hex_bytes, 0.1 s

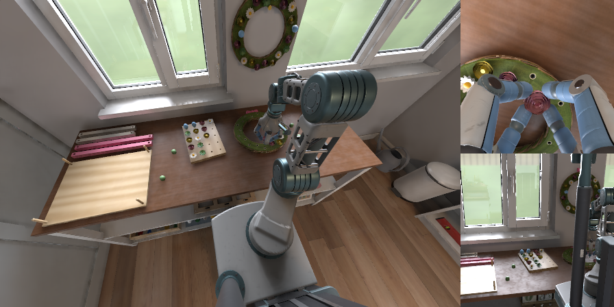R 183 601 508, -1 100 0, -97 -1 23, 26, tips 0 -22 156, 22 0 157, 0 23 157, -24 0 156. Base. Camera 1490, 0 82 57, 100 0 0

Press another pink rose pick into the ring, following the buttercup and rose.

8017EC811800800800EE08007DD8178258008198008258197D0800819800800800
